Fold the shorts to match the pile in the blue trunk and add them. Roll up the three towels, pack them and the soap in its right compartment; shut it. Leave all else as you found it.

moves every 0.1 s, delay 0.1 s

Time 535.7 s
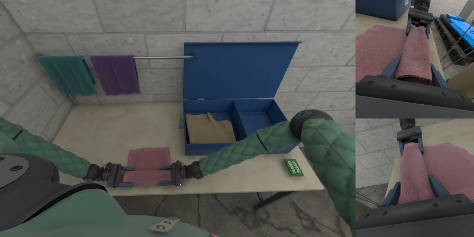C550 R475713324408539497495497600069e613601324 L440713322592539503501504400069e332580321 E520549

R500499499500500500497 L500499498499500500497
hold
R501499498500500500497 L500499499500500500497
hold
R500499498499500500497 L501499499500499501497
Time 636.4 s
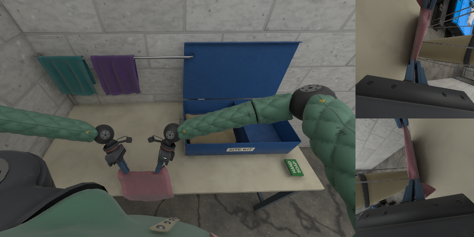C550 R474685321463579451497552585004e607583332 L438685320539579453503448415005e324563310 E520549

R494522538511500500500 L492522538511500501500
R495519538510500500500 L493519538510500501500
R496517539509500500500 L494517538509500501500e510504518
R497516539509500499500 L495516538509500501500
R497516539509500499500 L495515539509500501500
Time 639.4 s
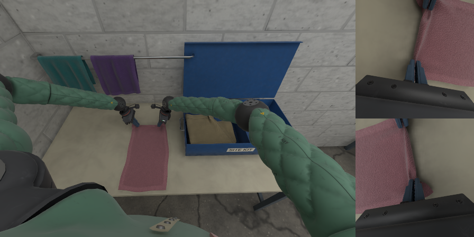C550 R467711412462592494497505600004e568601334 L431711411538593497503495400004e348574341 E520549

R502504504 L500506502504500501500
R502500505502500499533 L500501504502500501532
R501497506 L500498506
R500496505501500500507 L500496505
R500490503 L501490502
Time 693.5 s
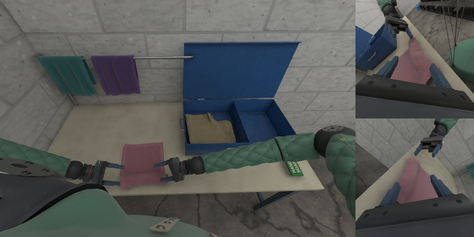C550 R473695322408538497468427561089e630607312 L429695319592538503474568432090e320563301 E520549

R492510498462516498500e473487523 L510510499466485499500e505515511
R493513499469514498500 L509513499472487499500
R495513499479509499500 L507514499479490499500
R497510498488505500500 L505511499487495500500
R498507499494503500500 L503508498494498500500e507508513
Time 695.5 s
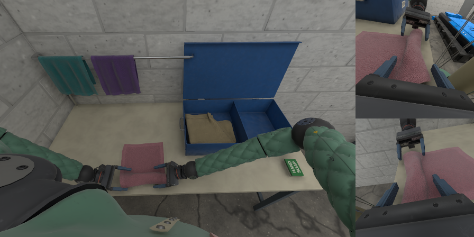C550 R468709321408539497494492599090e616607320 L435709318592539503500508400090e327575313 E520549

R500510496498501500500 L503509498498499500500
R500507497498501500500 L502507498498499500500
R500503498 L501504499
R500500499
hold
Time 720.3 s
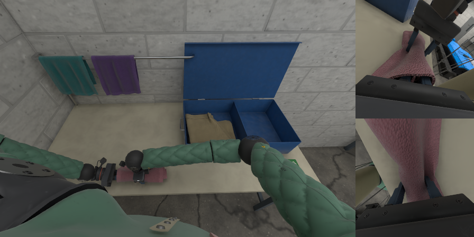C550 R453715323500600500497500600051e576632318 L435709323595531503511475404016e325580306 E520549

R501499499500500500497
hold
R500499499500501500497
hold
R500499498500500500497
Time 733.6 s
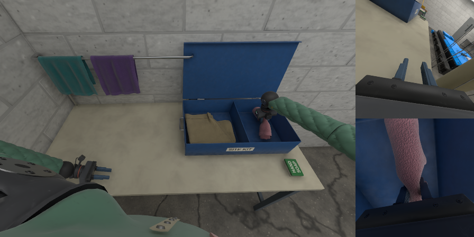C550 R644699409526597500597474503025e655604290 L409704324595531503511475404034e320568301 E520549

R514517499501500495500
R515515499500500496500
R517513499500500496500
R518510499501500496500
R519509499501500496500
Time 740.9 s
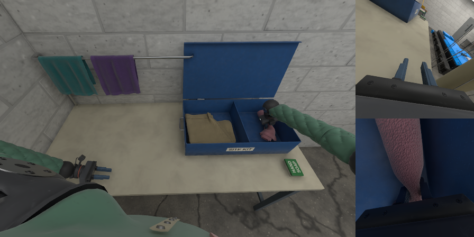C550 R660711409537593501593463503030e650609292 L409704324595531503511475404034e320568302 E520549

R500500498500500499508
hold
R500500498500500500500
hold
R499500498500500500508
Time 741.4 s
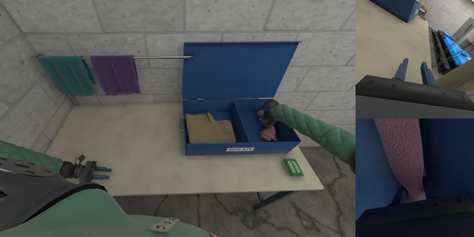C550 R660711409537593501593463503038e650609292 L409704324595531503511475404034e320568302 E520549

R498500498
R495498498500500501500
R491488498500500503500
R488478498500500504500
R488472498500500505500
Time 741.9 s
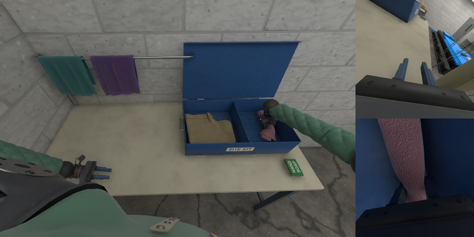C550 R658709409536593501593464503046e651608292 L409704324595531503511475404034e320568301 E520549

R488472498500500505500
R488471498500500505500
R489475498500500505500
R494485499
hold
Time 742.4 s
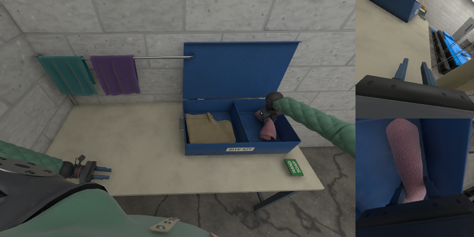C550 R652696409528596501596472503046e656602289 L409704324595531503511475404034e320568301 E520549

R500499499
hold
hold
hold
hold
hold
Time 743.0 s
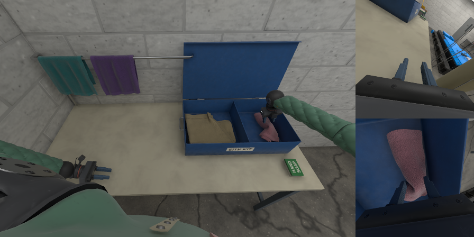C550 R652695409527596501596473503046e656602289 L409704324595531503511475404034e320568301 E520549

hold
R496497499499493502511
R491495498497487503522
R489493498497484504500
R489493498497484504518
R490493498497484504500
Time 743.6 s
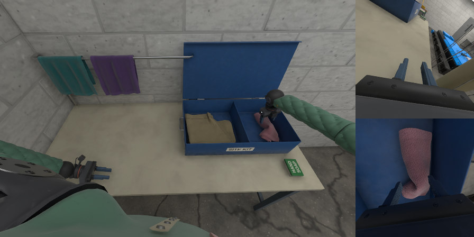C550 R648693408523597502595477521077e657601288 L409704324595531503511475404034e320568301 E520549

R490494498497484504510
R490494498497484504500
R490493498497485504511
R489493498497485504500
R489493498497484504511
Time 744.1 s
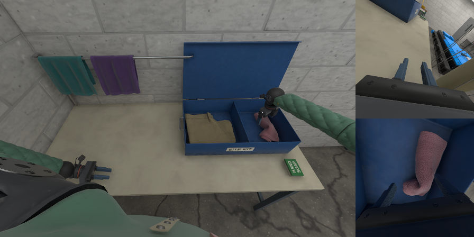C550 R642691408516599502587485547100e659599288 L409704324595531503511475404034e320568301 E520549

R490495498497483504500
R491497498498484504500
R493500498498484503500
R494502497498484503500
R495504497499483503500
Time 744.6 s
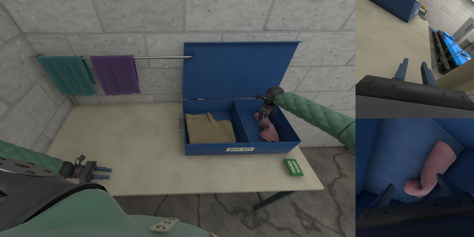C550 R637690408510600501570493571110e659598288 L409704324595531503511475404034e320568301 E520549

R496506497500483503500
R497507498500483503500
R496507498500483503500
R496506498499483503500
R496506498499482503500
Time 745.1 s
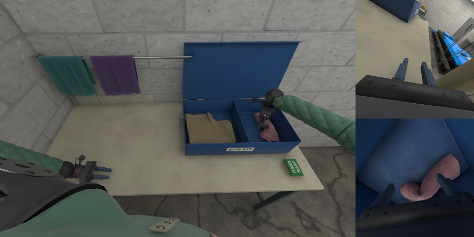C550 R635694407504600502545496589110e659600287 L409704324595531503511475404034e320568301 E520549

R496506498500482503500
R496506497500483503500
R496506497500483503500
R496506497499483503500
R497509497499484503500
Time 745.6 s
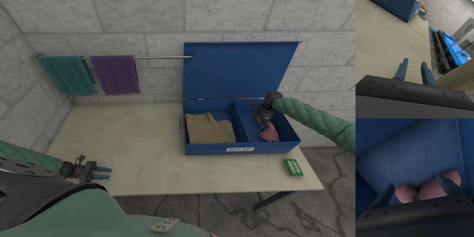C550 R633697407498600501515499599110e658601288 L409704324595531503511475404034e320568301 E520549

R497510498500487503500
R498513498500491502500
R499516498500495501500
R499519498500497500500
R499520499
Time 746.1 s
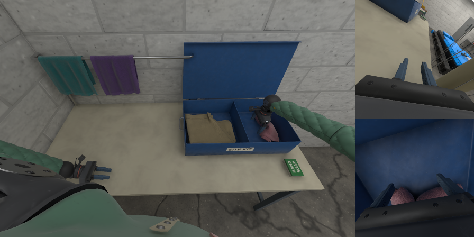C550 R631705406495600500497500600110e655604289 L409704324595531503511475404034e320568301 E520549

R499520499
R501520498
R508512499
R517503499501500498500
R521498500501500497500
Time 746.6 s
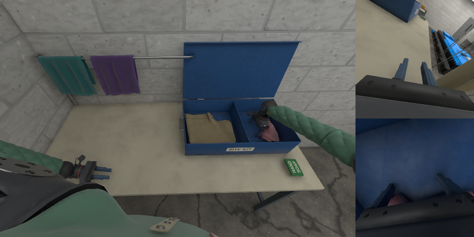C550 R633714406495600499497500600110e651609290 L409704324595531503511475404034e320568301 E520549

R521499499500500497500
R521499500500500497500
R522499499500500497500
R522498499501500497500
R522498499501501497500
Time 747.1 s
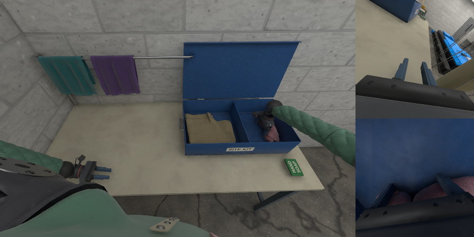C550 R644714407501600500496500600110e652608290 L409704324595531503511475404034e320568301 E520549

R521499499500500497500
R520499500500500497500
R513499499
hold
hold
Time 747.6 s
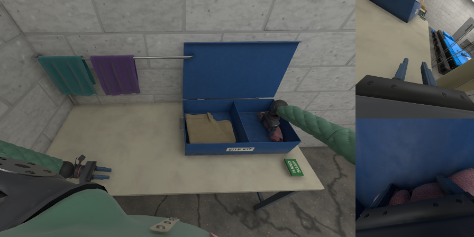C550 R653714407505600500497500600110e652607290 L409704324595531503511475404034e320568301 E520549

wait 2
R495496499
R491493499500500501500
R489490498500500502500
R489486497501500503500
R489478497502500502500
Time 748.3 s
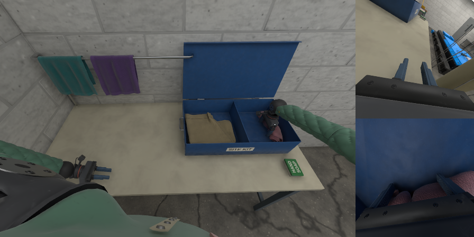C550 R650712407504600500497500600110e653606290 L409704324595531503511475404034e320568301 E520549

R491472497503500502500
R490466497503500502500
R490463497504500501500
R488462496504500501500e511485494
R487464494505500502500e512485493
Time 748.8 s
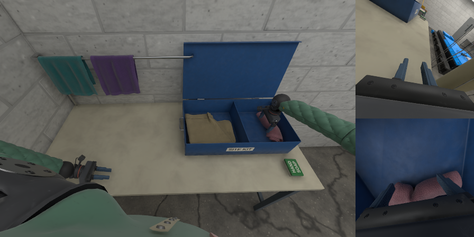C550 R644698406501600505497495600110e661600284 L409704324595531503511475404034e320568301 E520549

R482465493505500504500
R479468491506501504500
R474468490507501505500
R473469488507500505500
R472470488507500506500
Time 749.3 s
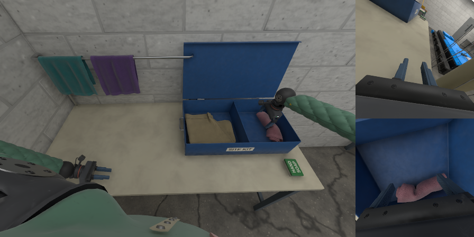C550 R634681403496599516498484599110e669593276 L409704324595531503511475404034e320568302 E520549

R472470488507501506500
R472470488507501505500
R471470488507500505500
R471469489507500506500
R474472489506500505500
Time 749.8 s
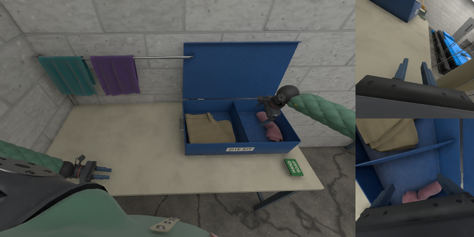C550 R619666397487595528501472596110e675591267 L408704325595531503511475404034e320568302 E520549

R485482492504500503500
R494493496
R500499499500500501500
hold
R499498498499501502500 L501497500499500499503
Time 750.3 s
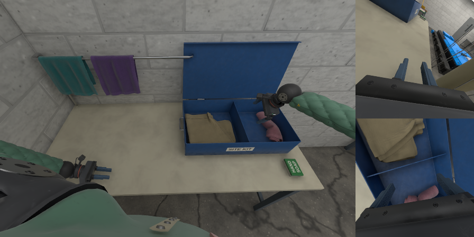C550 R612659395483593534503466594110e677590264 L409704325595531503511475404034e320568302 E520549

R487495496495507510500 L502492503488495497500
R474490495490514519496 L503487508477490495504
R466488495486516523500 L503484512471488493500
R465487496485517524493 L503483514470489492500
R466488497484517524500 L502484515470490492500
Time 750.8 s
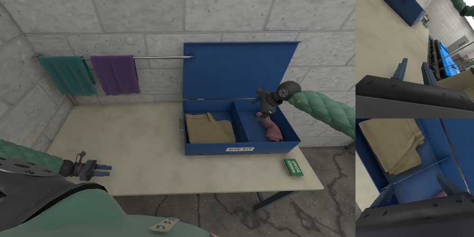C550 R603656394467591526524482595106e675593265 L409700328596526506519449416038e319567302 E520549

R466489497483517524500 L502485517470490492504
R466488497482516523500e488514513 L501485519470490492500
R466488497481516523496 L501485520470490491500
R466488498480516523500 L500486521471491491500
R466489499479515523500 L500487522471492491504
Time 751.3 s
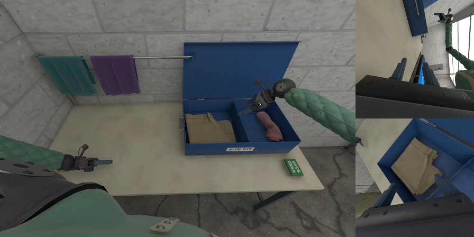C550 R585650393437577514550527582099e671599269 L410693338598516512520411459042e320566302 E520549

R467489500477515522500 L499487525471493490500
R466489501476514521495 L499488525472493490500
R467489501475514521500 L498488526472494489500
R467490501474513522500 L498488527472494489504
R467490502473513522500 L497489529472495489500e505508509
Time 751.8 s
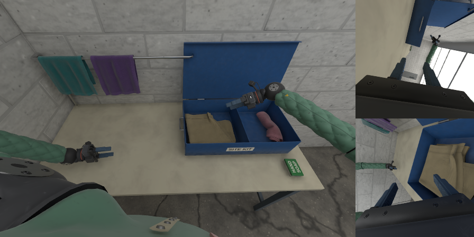C550 R567645394415552507548574546094e664609273 L409687351598507518505401511046e320568303 E520549

R468490503473512521496 L497490529473496489500
R468491503472510520500 L497490531473496488500
R467491504471510521500 L495491531472496488504
R468492505470509521500 L495491531473497488500
R469492506470508520496 L495491531474498487500
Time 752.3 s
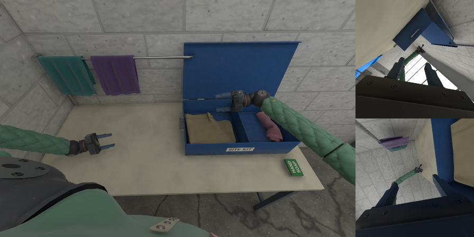C550 R549641396402519508519598493090e655621276 L407683367597497525483419557054e322571306 E520549

R468493506469507520500 L495492533474499487500
R469493507470506520497 L494493532474499487504
R469495507469505521500e474521510 L494493533474500487500
R469495508468504520500e474519510 L494494533475500487500
R469496509468502520500e472519510 L493494534475501486500
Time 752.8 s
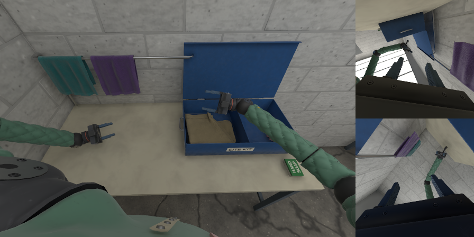C550 R533638400402490517482579441083e645632278 L404680384595488530468460586058e325576310 E520549

R469496510468502520496 L493494534475501486504
R469498510467501520500 L493495534475502486500
R471498511468501519500 L492496533476502487500e514517517
R469500511468500520500 L492496534475503486500e516519519
R470500511469500520495 L492497534476503486504e517519519
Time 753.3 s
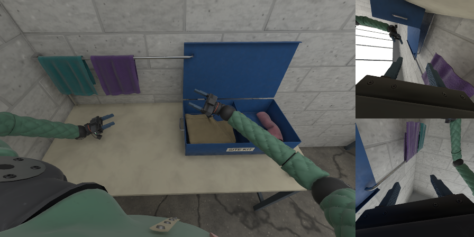C550 R517638406410471532461523411079e633641280 L400678402592479534467509594062e330583316 E520549

R469501512468499519500 L492498533476504486500
R469502513468498519500 L491498533477504486500
R469501513469498519500 L491499532477504486500
R469504513469498519496 L491499532477504486504
R469504513469498519500 L491499531478505486500
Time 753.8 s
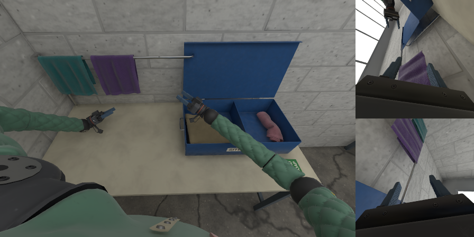C550 R501639413420464549467458415074e619649283 L395678420588472538482554582066e338590324 E520549

R470504513471498517500 L491500529479505487500
R482502508482499510500 L495500517487503492500
R494500502493500504500 L498498506
R501499498 L501497499499500499500
hold
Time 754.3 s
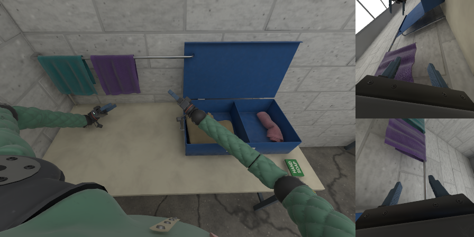C550 R490641418427468560483423439070e609653285 L392679431586468541498576564070e344596328 E520549

hold
L501499499
L504499500 B500500501
L508498501 B500500504
L512498503500501500500 B501501507
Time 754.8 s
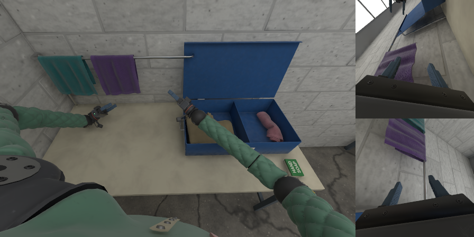C550 R489641419427468560483423438070e608653285 L392679432585468541498577564070e344597329 E520549

L516498504500502500500 B501501510
L521498506501503500500e518511515 B501501512
L525498508501503500500 B501501514
L530497509500504500500 B502502516
L533498508500504501500 B502502519
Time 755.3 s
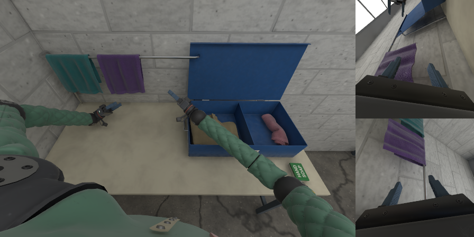C550 R489641418427468560483423438070e608653285 L401679435587467537501576565070e348598333 E520549

L535498509500504501500 B502502521
L538498509500505500500 B502502522
L539497509500505500500 B502502523
L542497509500505500500e528513520 B502502524
L543498508500505500500e530513521 B502502525
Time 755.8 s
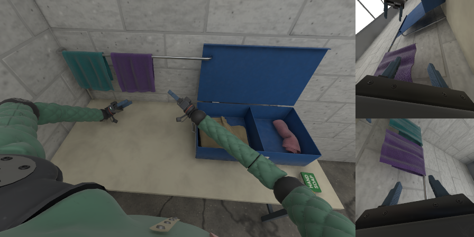C550 R489641418427468560483423438070e608653285 L419679441590468530506577564070e355602339 E520549

L543497507500505500500e530513520 B503502524
L541498506500505500500e530514518 B503502524
L541498506500505500500e530514517 B502503523
L540499505500505500500e531514516 B502503523
L536498503500504500500e529512515 B502502521
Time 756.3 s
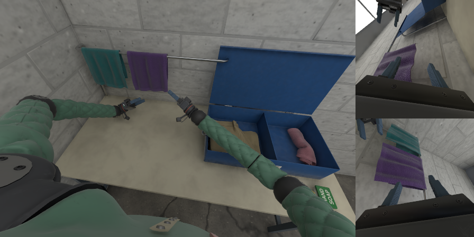C550 R489641418427468560483423438070e607653285 L441679445592468522512577563070e365605346 E520549

L535497502500504500500 B502501520
L532497501500503501500 B501502518
L528497501500503501500 B501502516
L523498501500503500500 B501501513
L519498500 B501501511
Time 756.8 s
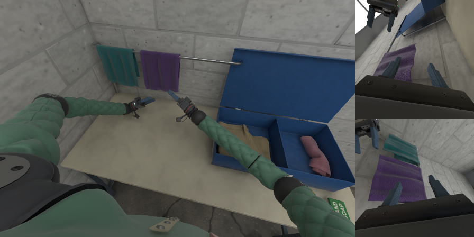C550 R489641418427468560483423438070e607653284 L457679447594468516515577562070e373607351 E520549

L514498499501501500500 B501501508
L508497499501501500500 B501500505
hold
hold
L501498498
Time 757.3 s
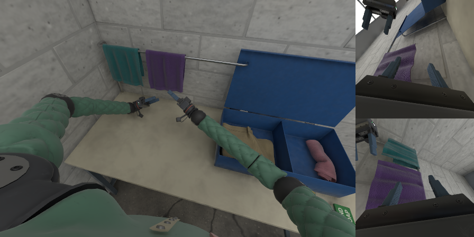C550 R489641418427468560483423438070e607653284 L464679447594468513518576562070e378609353 E520549

hold
hold
hold
hold
hold
Re498494508 L501497498
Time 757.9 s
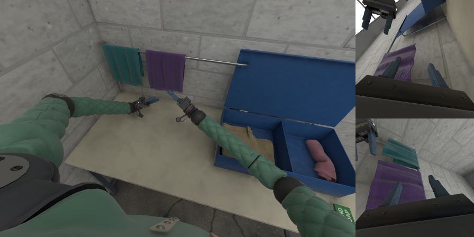C550 R489641418427468560483423438070e607653285 L464679447594468513518576562070e377609353 E520549

Re503489513
Re507483517
Re509481519
Re508479520
Re508478520
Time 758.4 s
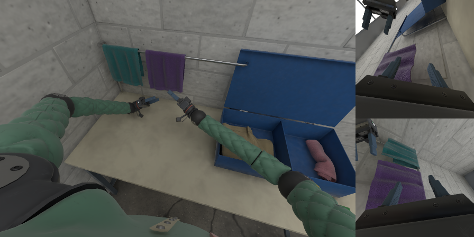C550 R489641418427468561483423438070e611649288 L464679447594468513518576562070e377608353 E520549

Re508475521
Re508473522
Re507472523
R500498498e506470525
Re505468526
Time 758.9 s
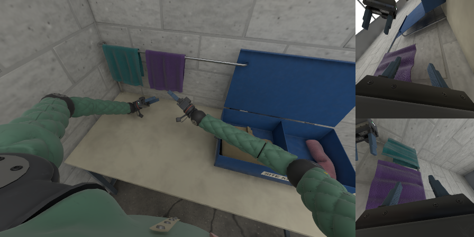C550 R489641418427468561483423438070e617638295 L464679447594468513518576562070e377609353 E520549

Re504466526
Re502465527
Re500463528
Re498461529
Re495460529
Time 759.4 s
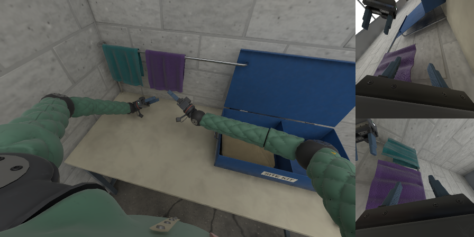C550 R489641418427468561483423438070e622622306 L464679447594468513518576562070e377609353 E520549

Re492459529
Re489459528
Re486463526
hold
hold
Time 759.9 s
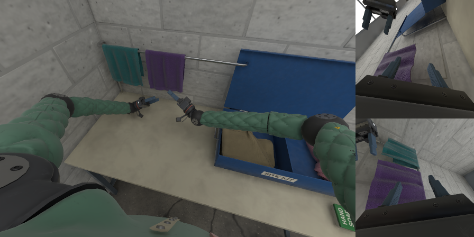C550 R489641418427468560483423438070e621601318 L464679447594468513518576562070e377608353 E520549

hold
R501498498
hold
R500502501e489500506
R500512509501500500500e480504509 L499498499501500500500
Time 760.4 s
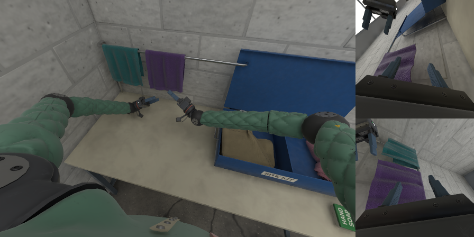C550 R489641418427468560483423438070e621600319 L464679447594468513518576562070e377608353 E520549

R501521517e473509510 L498498500
R502527520501500499500e469512510 L498498500501499500500
R502525520501500499500e467512511 L500498500501499500500
R503526520502500500500e464514510 L499498500502500500500
R503525520502499500500 L499497500502500499500
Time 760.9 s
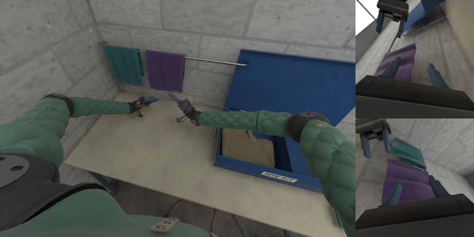C550 R489654427427467559482425436070e611603322 L463679447594467513517575563070e377609353 E520549

R502525520 L499497500
R502526520501500499500 L499497499501499500500
R502526520 L499497500
R503525520 L499497501501500500500
R504526520e446522503 L501496501501500500500
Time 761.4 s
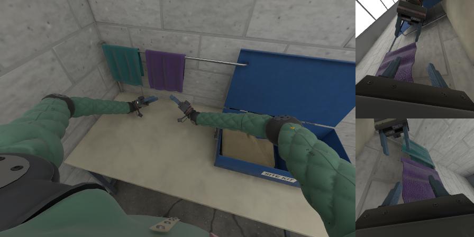C550 R490668439426466558483427434070e596610325 L462678448593466513517574565070e378609353 E520549

R505523518e446521502 L501496501
R503512510501500500500
hold
R502497498500501500500
L501497498
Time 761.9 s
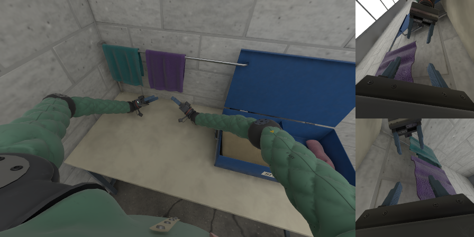C550 R492676445425465557483427434070e582616325 L462678449593466513517573566070e379609353 E520549

R501498497
hold
hold
hold
R500498498
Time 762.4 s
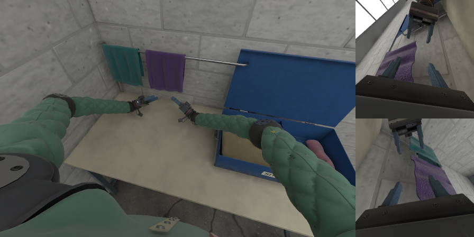C550 R492676445426466558482427434070e582616325 L462678449593466513517573566070e378609353 E520549

R500498497
hold
hold
R503492504 L502491505
R504486510 L504485512
